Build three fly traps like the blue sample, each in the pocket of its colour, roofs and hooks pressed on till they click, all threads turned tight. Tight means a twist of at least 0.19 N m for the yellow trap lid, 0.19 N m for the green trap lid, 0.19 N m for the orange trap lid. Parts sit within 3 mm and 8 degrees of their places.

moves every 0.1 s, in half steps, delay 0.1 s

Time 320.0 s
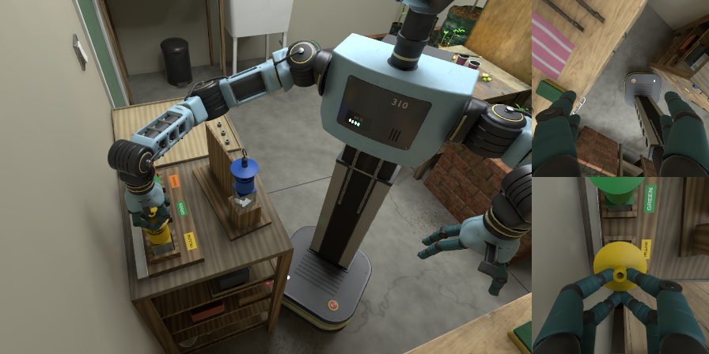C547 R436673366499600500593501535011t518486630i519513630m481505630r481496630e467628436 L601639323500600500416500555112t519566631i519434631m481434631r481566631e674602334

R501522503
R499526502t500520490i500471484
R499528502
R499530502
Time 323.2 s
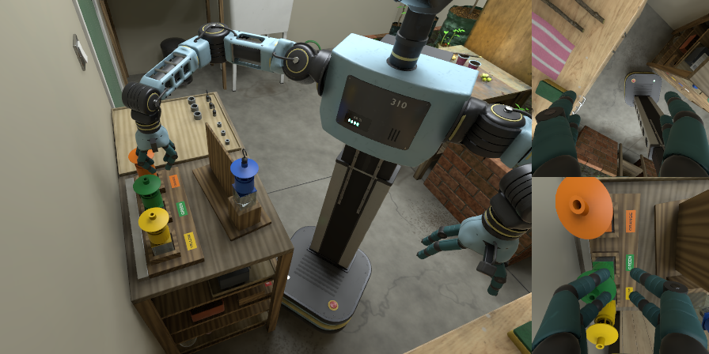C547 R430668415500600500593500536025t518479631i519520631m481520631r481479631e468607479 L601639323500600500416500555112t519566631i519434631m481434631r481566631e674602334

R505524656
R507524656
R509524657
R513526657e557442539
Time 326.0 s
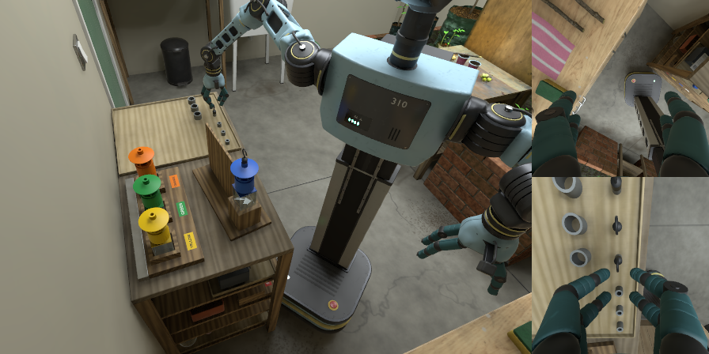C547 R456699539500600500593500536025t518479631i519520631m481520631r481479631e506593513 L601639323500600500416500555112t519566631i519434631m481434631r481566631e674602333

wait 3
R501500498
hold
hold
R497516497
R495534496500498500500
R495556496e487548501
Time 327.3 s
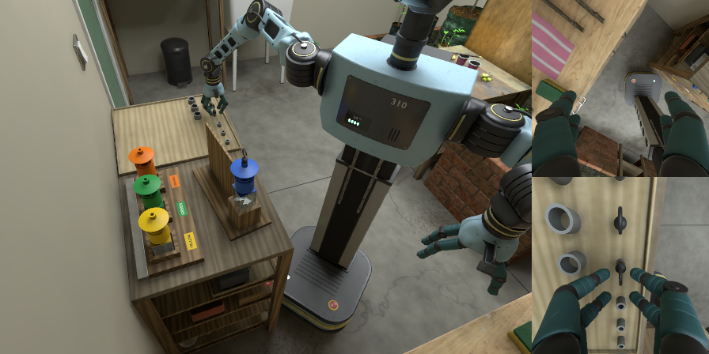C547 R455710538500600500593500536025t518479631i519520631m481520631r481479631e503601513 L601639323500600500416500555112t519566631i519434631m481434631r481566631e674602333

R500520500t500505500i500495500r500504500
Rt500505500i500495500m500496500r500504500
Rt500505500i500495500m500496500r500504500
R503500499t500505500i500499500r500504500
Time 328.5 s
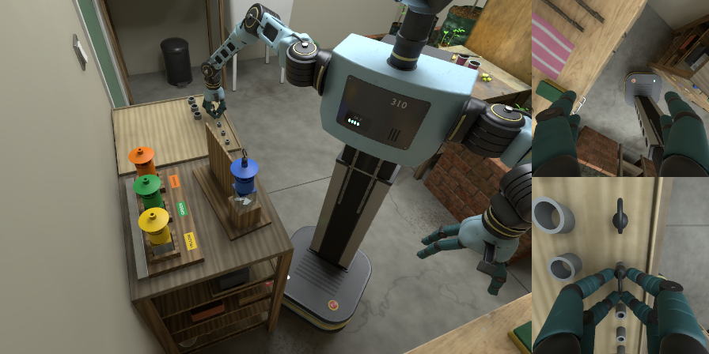C547 R455714538500600500593500536015t518485631i519515631m481507631r481493632e502604512 L601639323500600500416500555112t519566631i519434631m481434631r481566631e674603333

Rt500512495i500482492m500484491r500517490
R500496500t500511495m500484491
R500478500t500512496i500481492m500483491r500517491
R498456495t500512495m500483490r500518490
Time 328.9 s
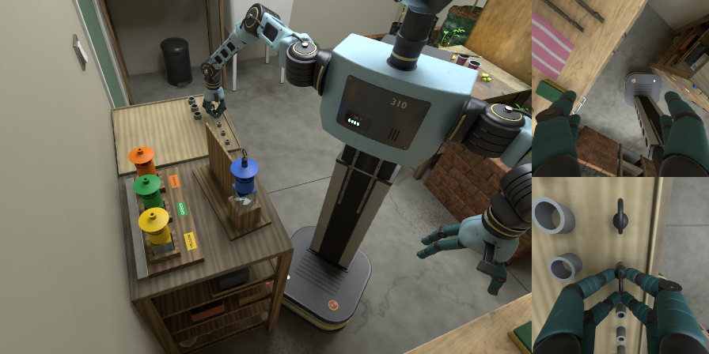C547 R455714538500600500593500537010t518487630i519513630m481506630r481495630e502604512 L601639323500600500416500555112t519566631i519434631m481434631r481566631e674603333

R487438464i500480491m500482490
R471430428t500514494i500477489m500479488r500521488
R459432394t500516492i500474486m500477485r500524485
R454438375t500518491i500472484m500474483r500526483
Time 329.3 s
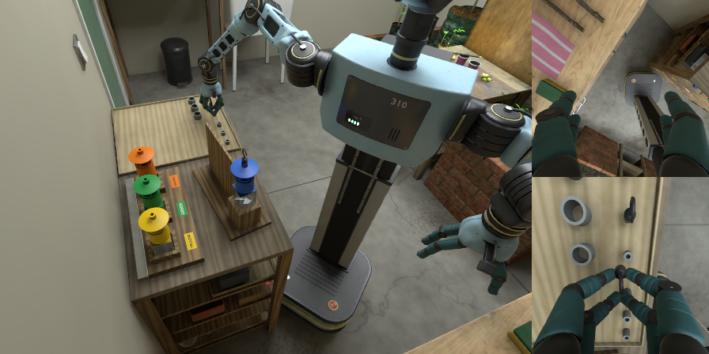C547 R452705532500600501593500536010t518488630i519513631m481505630r481495630e502597512 L601639323500600500416500555112t519566631i519434631m481434631r481566631e674603333

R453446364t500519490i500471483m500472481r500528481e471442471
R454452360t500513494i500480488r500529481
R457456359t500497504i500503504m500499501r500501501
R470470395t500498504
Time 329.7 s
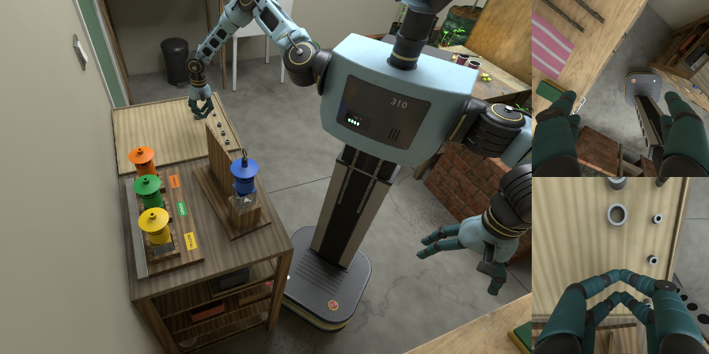C547 R444696512500600501593500536000t518494628i519505627m481505630r481495630e497586507 L601639323500600500416500555112t519566631i519434631m481434631r481566631e674602333

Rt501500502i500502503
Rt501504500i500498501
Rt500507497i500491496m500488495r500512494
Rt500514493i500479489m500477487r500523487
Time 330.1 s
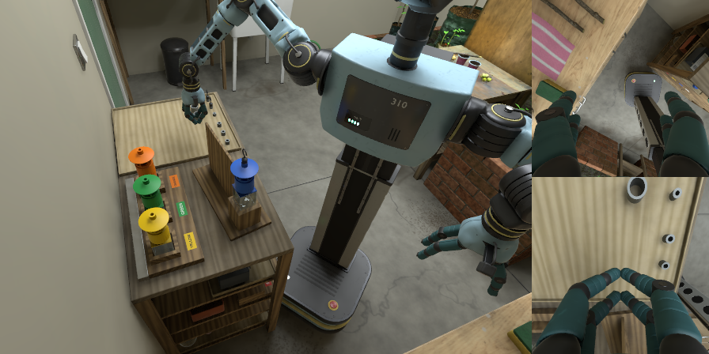C547 R441693502500600500593500536000t519494631i519507631m481507632r481493632e494583504 L601639323500600500416500555112t519566631i519434631m481434631r481566631e674602333

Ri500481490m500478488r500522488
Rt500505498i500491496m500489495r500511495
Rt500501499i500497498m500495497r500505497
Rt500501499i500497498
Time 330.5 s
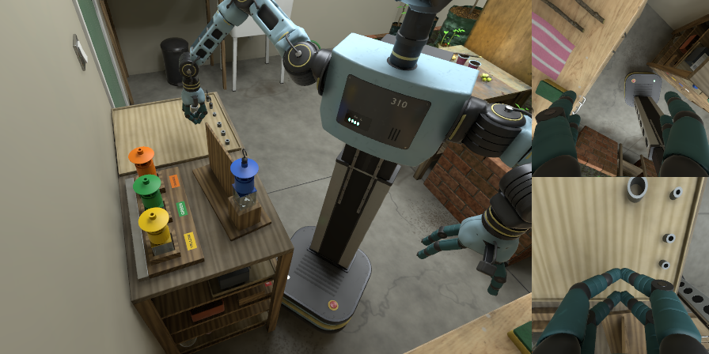C547 R441693501500600500593500536000t519495630i519506631m481506632r481494632e494583504 L601639323500600500416500555112t519566631i519434631m481434631r481566631e674602333

Rt500501499i500497498m500495497r500505497
R501502503500494500500t500501499
R494510510500474500500t500496500i500502500m500501499r500499499
R488518514500458500500t500489501i500511501m500511500r500489500
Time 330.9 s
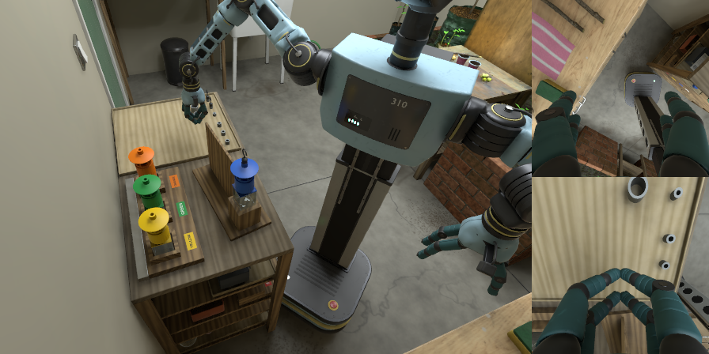C547 R441693502500600500593500538000t519493630i519507630m481506631r481494631e494583504 L601639323500600500416500555112t519566631i519434631m481434631r481566631e674602333

R488516512500462500500t500485501i500515501m500516500r500484500
hold
R498504504t500494500
hold
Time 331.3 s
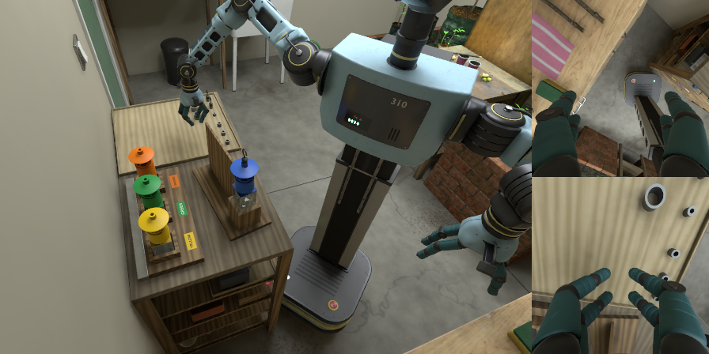C547 R439696503501600500584500554025t519479631i519520631m481520631r481480631e493586504 L601639323500600500416500555112t519566631i519434631m481434631r481566631e674602333

Rm500501500r500499500
hold
Rt500501500
Ri500499500m500499500r500501500
B498497494
B493488479
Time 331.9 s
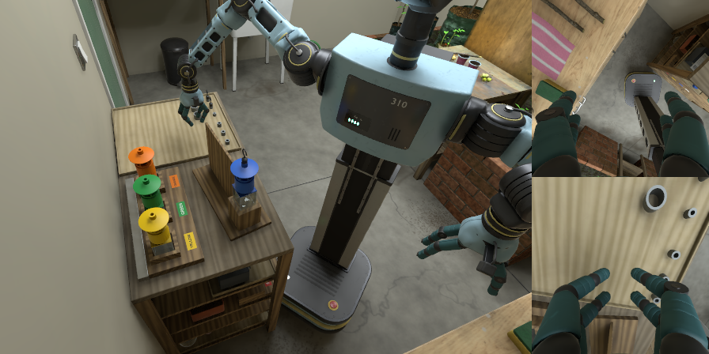C547 R439696504500600500584500554027t519479631i519521631m481522631r481478631e493586504 L601639323500600500416500555112t519566631i519434631m481434631r481566631e674602333

B486477462
B481470449
B479468444
R497504507 B481470449
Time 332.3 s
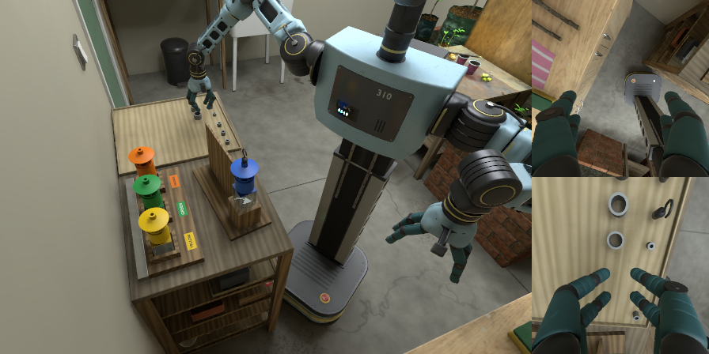C547 R444696532500600500590500544026t519479631i519521631m481521631r481479631e497586522 L583639333500600500423500564112t519566631i519434631m481434631r481566631e660602334

B486478462
B493489481
hold
hold
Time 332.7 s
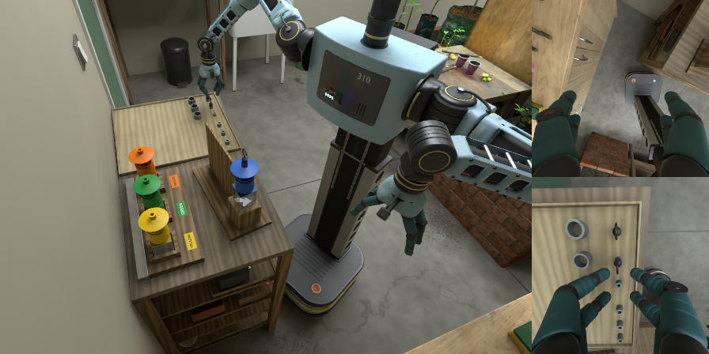C547 R450697555500600499594500535026t519479631i519521631m481521631r481479631e503586543 L570638344500600499430501571112t519566631i519434631m481434631r481566631e644602338

hold
hold
hold
hold
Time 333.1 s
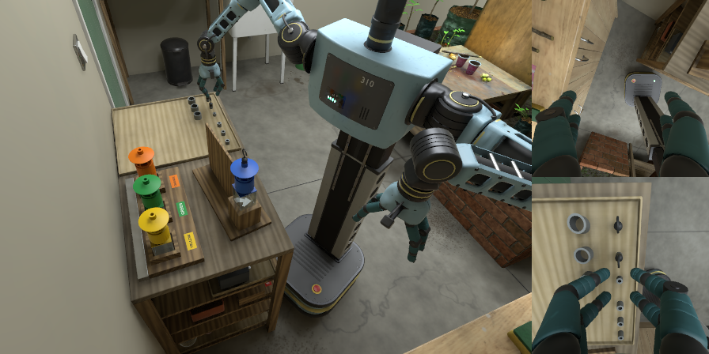C547 R450696553500600500593500536026t519479631i519521631m481521631r481479631e503586542 L570639342500600500429500571112t519566631i519434631m481434631r481566631e644602337

hold
hold
hold
hold
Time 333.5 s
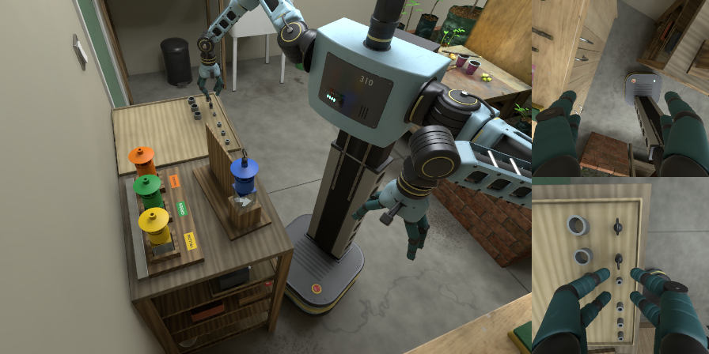C547 R450696553500600500593500536026t519479631i519521631m481521631r481479631e503586542 L570639342500600500430500571112t519566631i519434631m481434631r481566631e644602337

hold
R498522499500498500500
R498544495
R498570495500496500500
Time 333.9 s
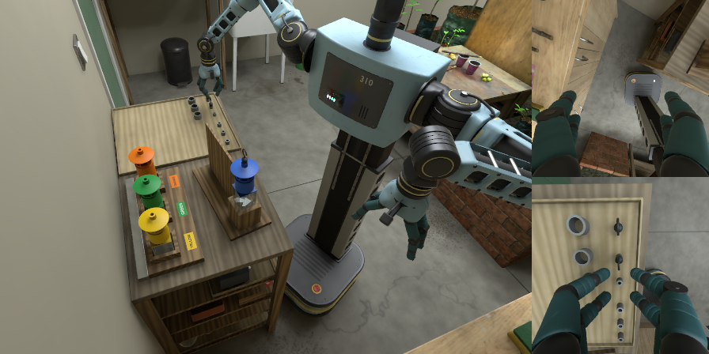C547 R450698553500600500593500536026t519479631i519521631m481521631r481479631e502587542 L570639342500600500430500571112t519566631i519434631m481434631r481566631e644602337

R500580496
R501576498
R502564501t500505500i500495500m500495500r500505500
R502542501
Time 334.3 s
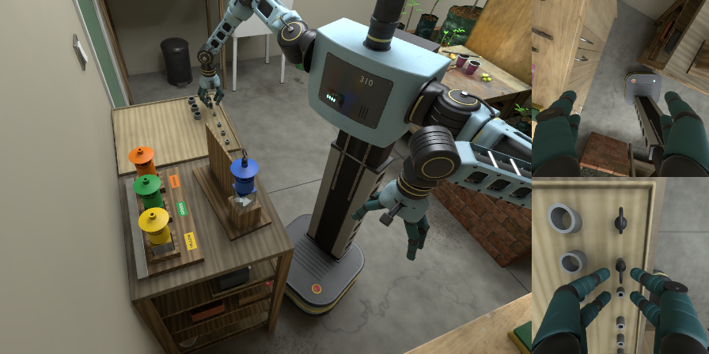C547 R449710552501600500593499537025t519479631i519521631m481521631r481479631e496594541 L570639342500600500430500571112t519566631i519434631m481434631r481566631e644602337

R502524501t500505500i500495500m500495500r500505500
Rt500505500i500495500m500495500r500505500
Rt500505500i500495500m500495500r500505500
Rt500501500i500497500m500495500r500505500
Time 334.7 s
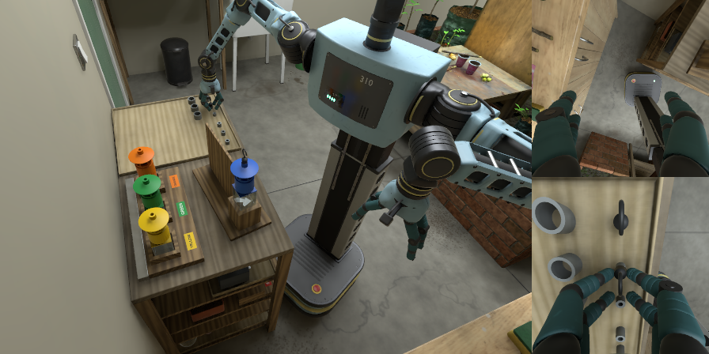C547 R449714552500600500593500537014t519485631i519515631m481515631r481485631e493597540 L570639342500600500430500571112t519566631i519434631m481434631r481566631e644602337

Ri500500499m500495500r500505500
Ri500500499m500495500r500505500
Rm500495500r500505500
Rm500495500r500505500
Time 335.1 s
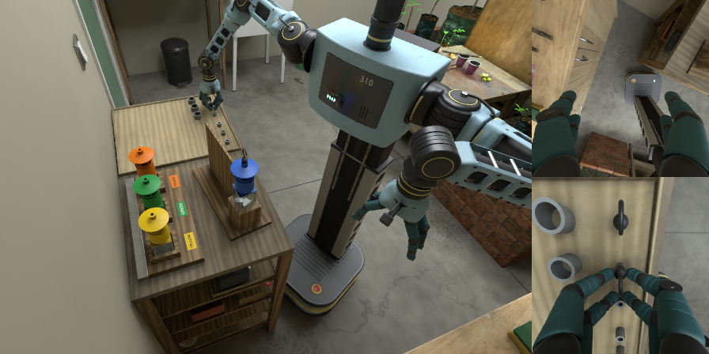C547 R449714552500600500593500537014t519485631i519515631m481509631r481491631e493597540 L570639342500600500430500571112t519566631i519434631m481434631r481566631e644602337

Rt500502500i500499500m500499500r500501500
Rt500509496i500487495m500489494r500511494
Rt500515493i500478490m500480488r500520488
Rt500512495i500481492m500484491r500516491
Ri500481491r500516491
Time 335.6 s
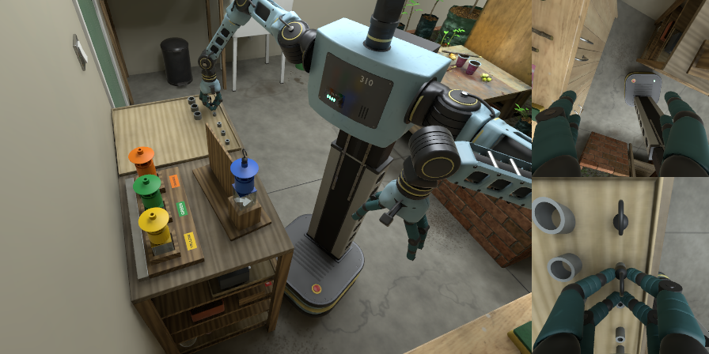C547 R450714552500600500593500537011t519488630i519514631m481505630r481494630e493597540 L570639342500600500430500571112t519566631i519434631m481434631r481566631e644602337

R503496499t500511495i500480491m500484491r500517491
R503478499m500483491
R501458492
R495444459
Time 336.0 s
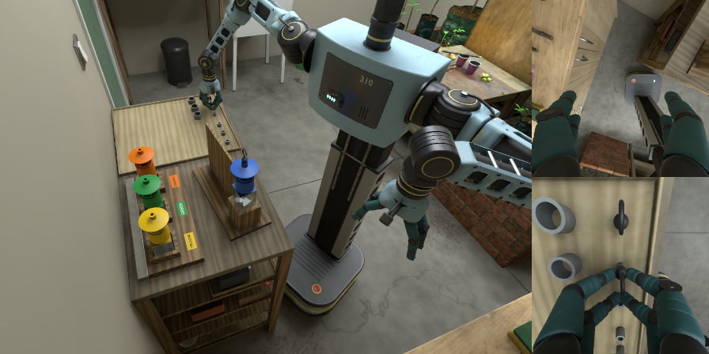C547 R449713552500600500593500537010t519488630i519514631m481505630r481495630e494597540 L570639342500600500430500571112t519566631i519434631m481434631r481566631e644602337

R489438417t500512495i500478490m500482490r500518490e515456500
R482438382t500514494i500475488m500479488r500521488
R479442363t500516492i500473485m500477485r500524485
R478446355t500518491i500470483m500474483r500526483
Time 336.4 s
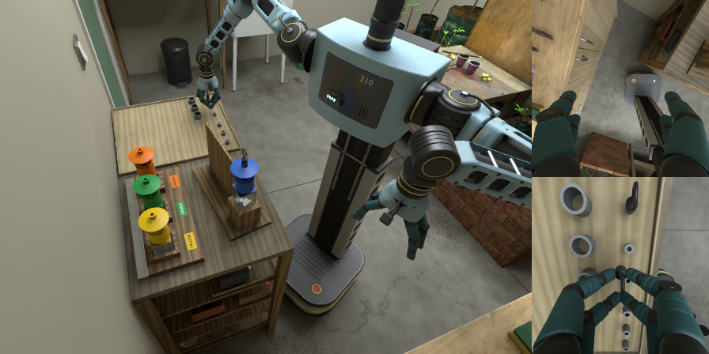C547 R448705543500600500593500537010t519488630i519514631m481505630r481495630e496590540 L570639342500600500430500571112t519566631i519434631m481434631r481566631e644602337

R479450351t500519491i500470482m500474482r500527482
R479454351
R479454351
R479456351e470522488
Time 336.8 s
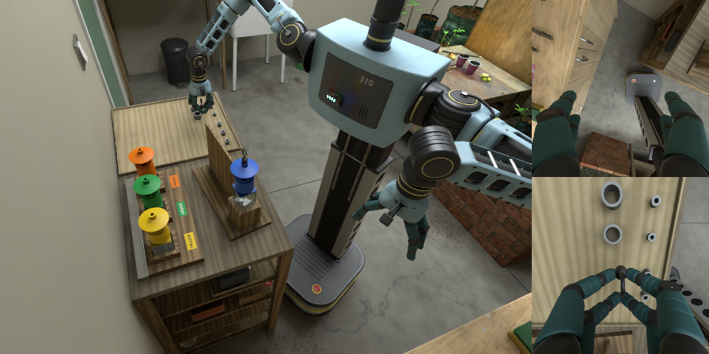C547 R444696520500600501593499537009t519488630i519514630m481505630r481495630e494586538 L570639342500600500430500571112t519566631i519434631m481434631r481566631e644602337

R478456350
R477456352
R479456353
R479456353499502502500
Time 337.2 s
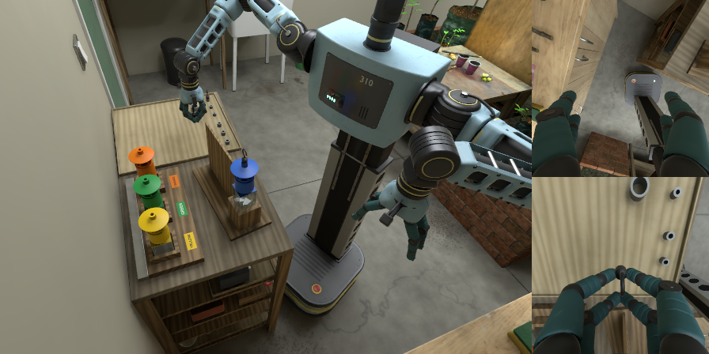C547 R440690497501600501593499537009t519488630i519514630m481505630r481495630e488590536 L570639342500600500430500571112t519566631i519434631m481434631r481566631e644602337

R479454353
R479454351
R479454353
R479456353
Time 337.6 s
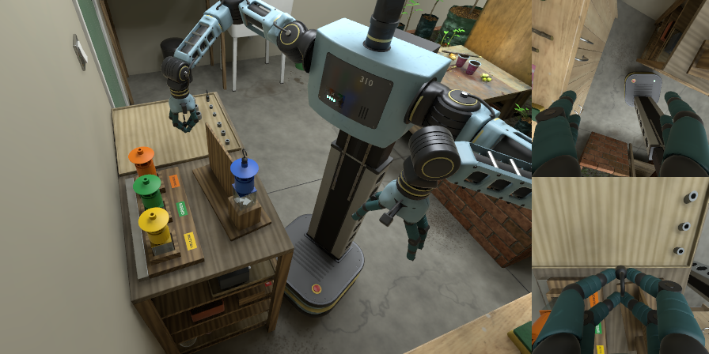C547 R436683474500600501593500537009t519488630i519514630m481505630r481495630e480600530 L570639342500600500430500571112t519566631i519434631m481434631r481566631e644602337

R477456352
R479456351
R479454351e445564378
R481454352
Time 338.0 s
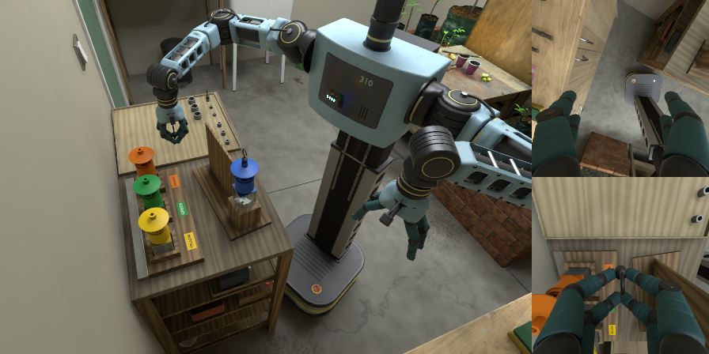C547 R432676451500600500593500537009t519488630i519514630m481505630r481495630e469613517 L570639342500600500430500571112t519566631i519434631m481434631r481566631e644602337

R479454351500500500500
R479456351
R479458351
R480462355
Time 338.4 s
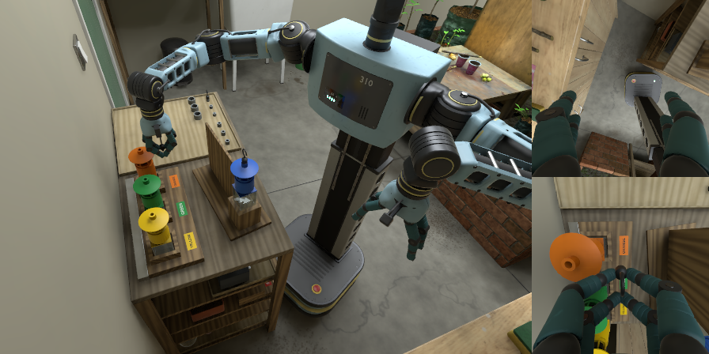C547 R428669427501600501593499536009t519488630i519514630m481505630r481495630e462620495 L570639342500600500430500571112t519566631i519434631m481434631r481566631e644602337

R483466363
R486476386
R489486411498500504500
R492496440
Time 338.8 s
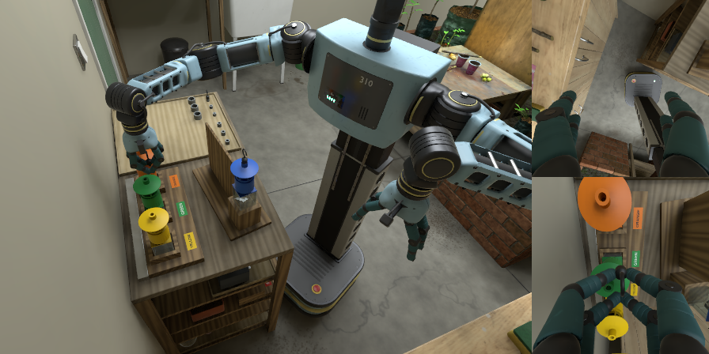C547 R425664405502600501593498536009t519488630i519514630m481505630r481495630e461619472 L570639342500600500430500571112t519566631i519434631m481434631r481566631e644602337

R495502465
R496510483
R499512493
R499510497
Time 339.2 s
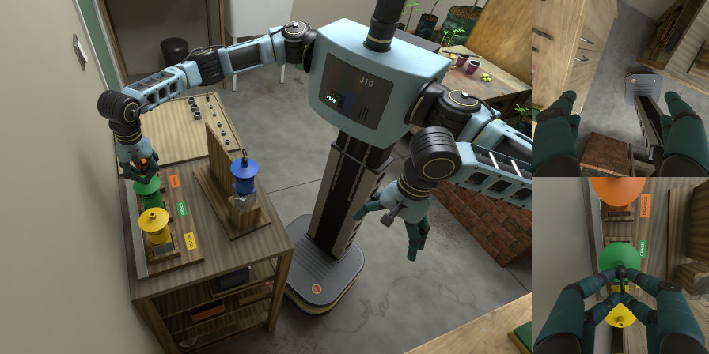C547 R423664397501600501593499536009t519488630i519514630m481505630r481495630e463617463 L570639342500600500430500571112t519566631i519434631m481434631r481566631e645602337

hold
hold
hold
hold
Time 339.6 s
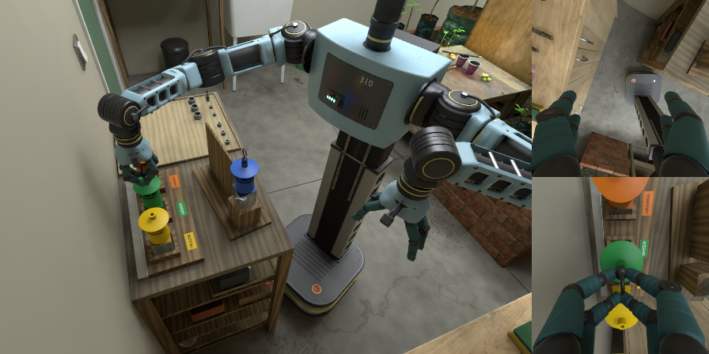C547 R423665397500600500593500536009t519488630i519514630m481505630r481495630e463618462 L570639342500600500430500571112t519566631i519434631m481434631r481566631e644602337

hold
Rt500518492i500469482
R502500505
hold
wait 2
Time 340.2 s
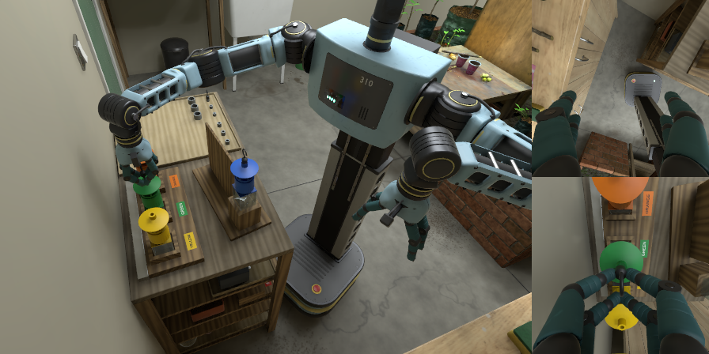C547 R423666397500600500593500536009t519488630i519513630m481505630r481495630e463618462 L570639342500600500430500571112t519566631i519434631m481434631r481566631e644602337

hold
R503500503
R506500502
R508504501
R506508500
R504510502
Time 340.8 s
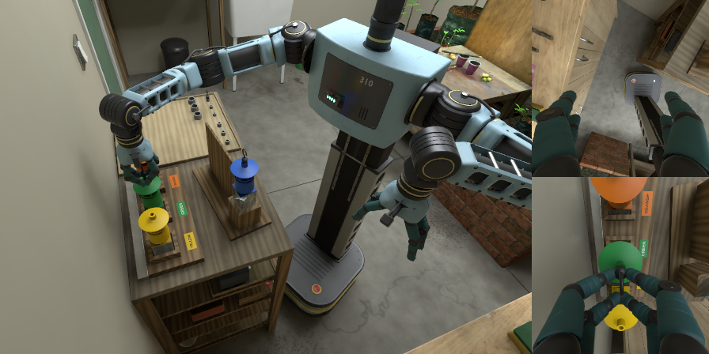C547 R424666397500600500593500536009t519488630i519513630m481505630r481495630e463618463 L570639342500600500430500571112t519566631i519434631m481434631r481566631e644602337

R502510501
R502508501
R501508503
R503510503
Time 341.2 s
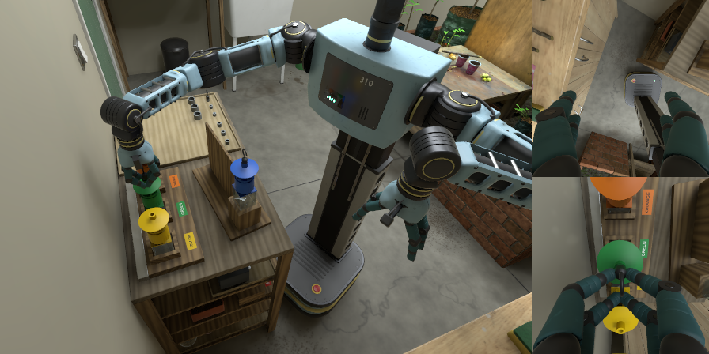C547 R424668397500600500593500536009t519488630i519513630m481505630r481495630e463619463 L570639342500600500430500571112t519566631i519434631m481434631r481566631e644602337

R503510503
R503510503
R501510503
R501498503
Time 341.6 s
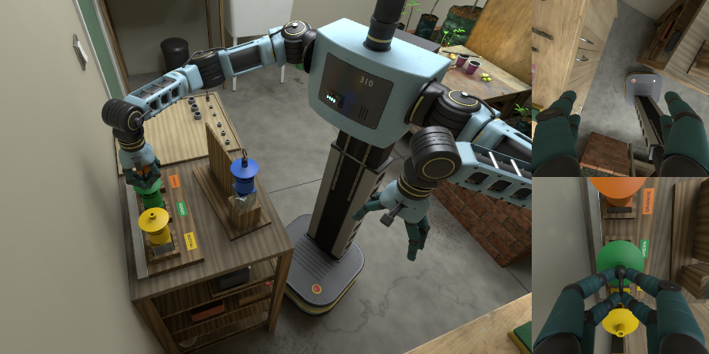C547 R424669397500600500593500536009t519488630i519513630m481505630r481495630e463619463 L570639342500600500430500571112t519566631i519434631m481434631r481566631e644602337

hold
hold
hold
hold
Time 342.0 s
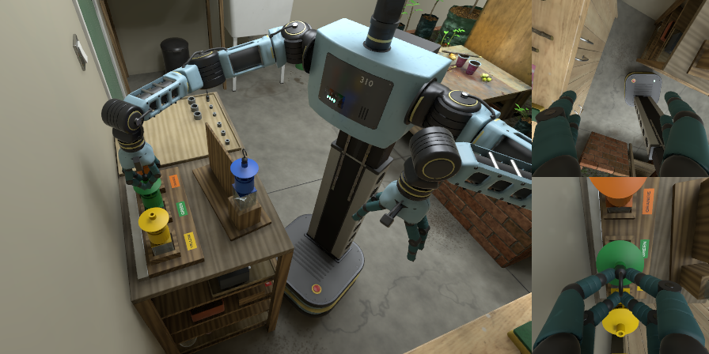C547 R424669397500600500593500536009t519488630i519513630m481505630r481495630e463619463 L570639342500600500430500571112t519566631i519434631m481434631r481566631e644602337

hold
hold
R501502503
R501506503
R501510503
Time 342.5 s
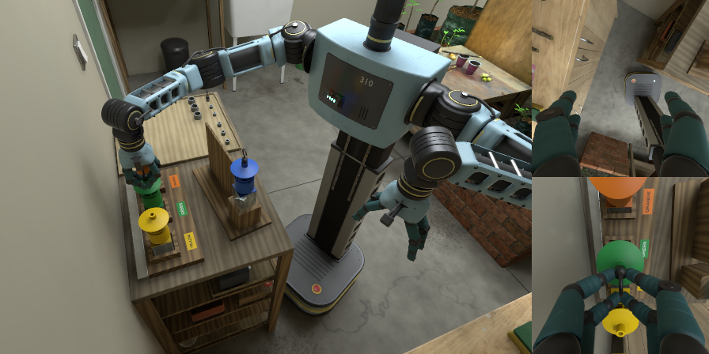C547 R424669397500600500593500536009t519488630i519513630m481505630r481495630e463619463 L570639342500600500430500571112t519566631i519434631m481434631r481566631e644602337

R501512503
R501514503
R500518504
R500520504
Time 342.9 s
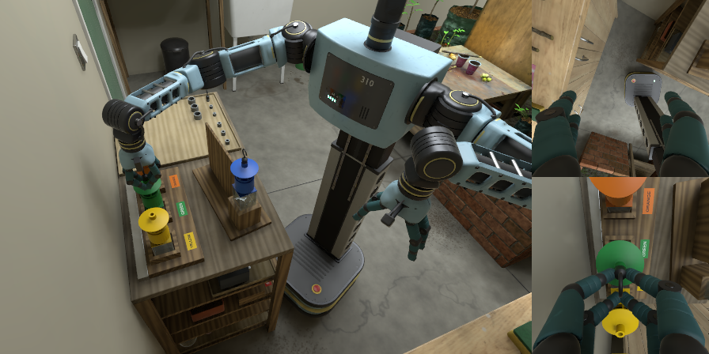C547 R424669397500600500593500536009t519488630i519513630m481505630r481495630e463619462 L571639342500600500430500571112t519566631i519434631m481434631r481566631e644602337

R500524504
R500526504
R500528504t500520490i500472484
R500530504
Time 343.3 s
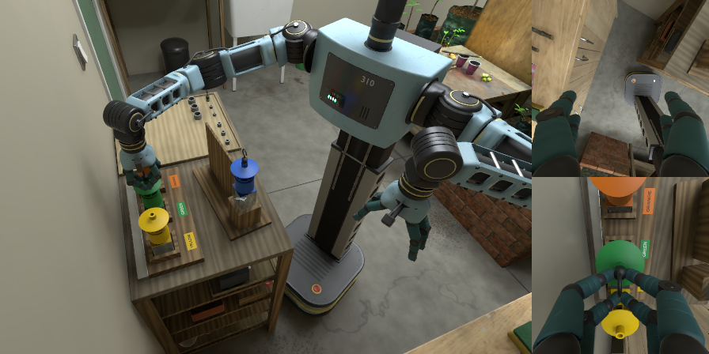C547 R424670397499600501593501537009t519487630i519512630m481505630r481495630e463620462 L571639342500600500430500571112t519566631i519434631m481434631r481566631e644602337

R497502503
R497500503
hold
hold
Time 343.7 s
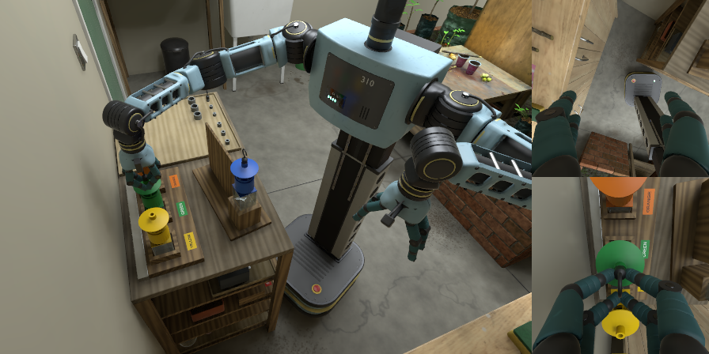C547 R424670396500600501593500537009t519487630i519512630m481505630r481495630e463619462 L570639342500600500430500571112t519566631i519434631m481434631r481566631e644602337

hold
hold
hold
R502502505t500514494i500479490m500481489r500520488
Rt500504498i500494497m500494497r500506497
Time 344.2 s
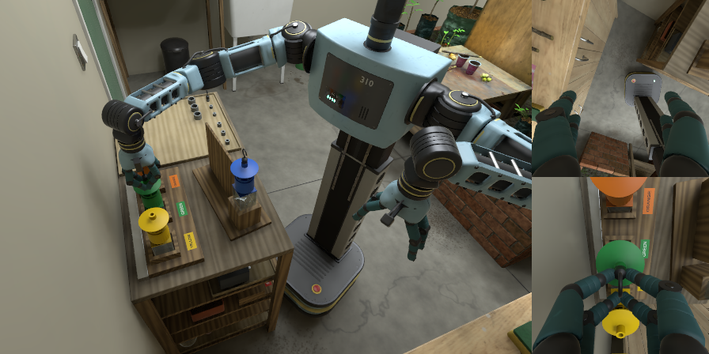C547 R424669396500600501593500536009t519487630i519513630m481505630r481495630e463619462 L570639342500600500430500571112t519566631i519434631m481434631r481566631e644602337

R502500505t500499500i500501500m500501500r500499500
Rt500497500i500503500m500503500r500497500
Rt500497500i500503500m500503500r500497500
hold
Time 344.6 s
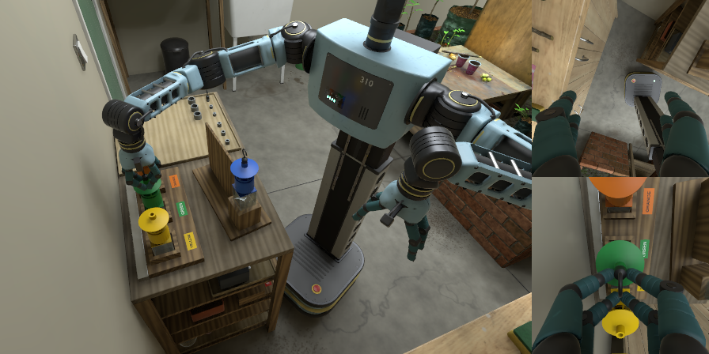C547 R424669397500600500593500536014t519485630i519515630m481507630r481493630e463620463 L570639342500600500430500571112t519566631i519434631m481434631r481566631e644602337

R501500503i500501500
R501494503i500498500
R501472503i500498500m500503500r500497500
R501444503t500501501i500500501m500507501r500493501
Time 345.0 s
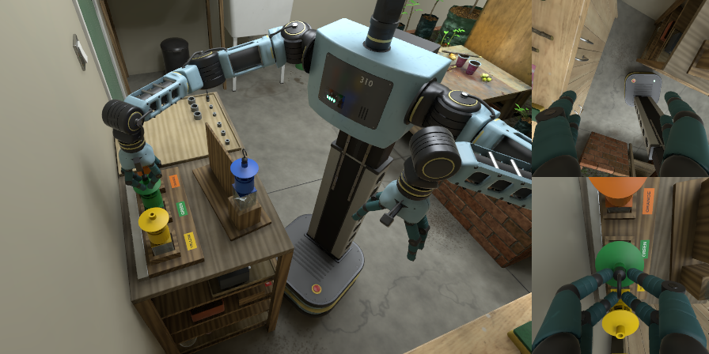C547 R424669397500600500593500536016t519483630i519516630m481509630r481491630e463620463 L570639342500600500430500571112t519566631i519434631m481434631r481566631e644602337

R503422503t500500501m500507501r500493501
R502414510t500496501i500505501m500509501r500491501
R507426535r500493500
R508444564i500504500m500505500
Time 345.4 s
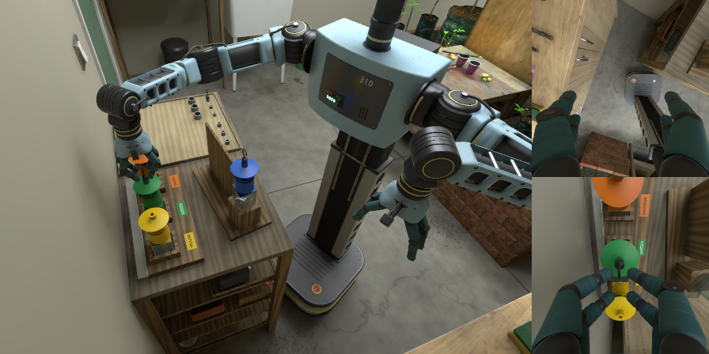C547 R424658397500600500593500536020t519481631i519518631m481517631r481483631e462616463 L570639342500600500430500571112t519566631i519434631m481434631r481566631e644602337

R513470600
R515492627
R516512645i500501500
R518524650
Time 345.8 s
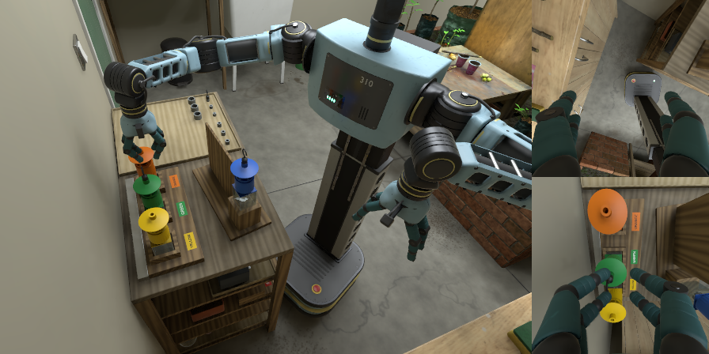C547 R426653412499600500593501536025t519479631i519520631m481521631r481479631e460615476 L570639342500600500430500571112t519566631i519434631m481434631r481566631e645602337

R520532651
R521534649
R521536649
R521538649
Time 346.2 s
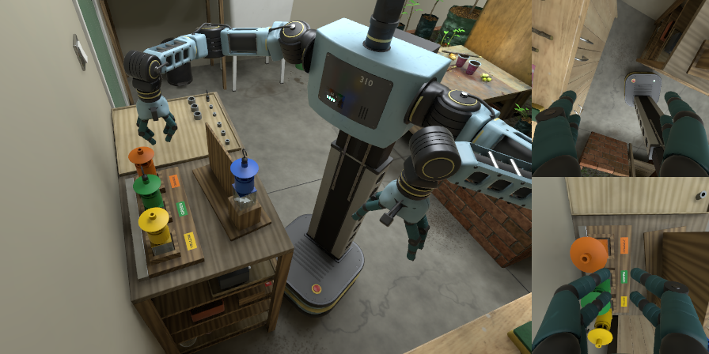C547 R428658435499600500593501536025t519479631i519521631m481521631r481479631e462616500 L570639342500600500430500571112t519566631i519434631m481434631r481566631e644602337

R521538649
R521538649
R519538648
R519536647
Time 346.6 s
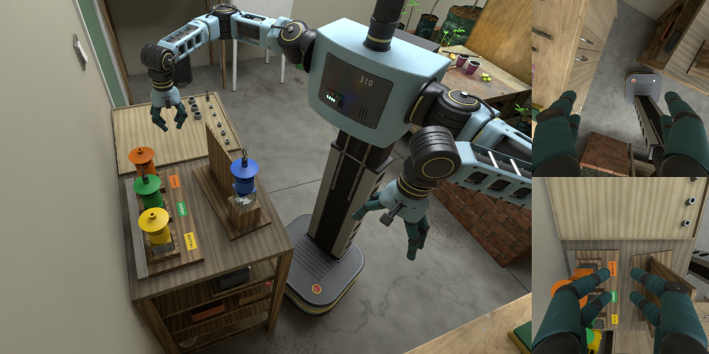C547 R431665458500600500593500536025t519479631i519521631m481521631r481479631e471608520 L570639342500600500430500571112t519566631i519434631m481434631r481566631e644602337

R519536647
R519536647
R519536647
R519536647e570444540
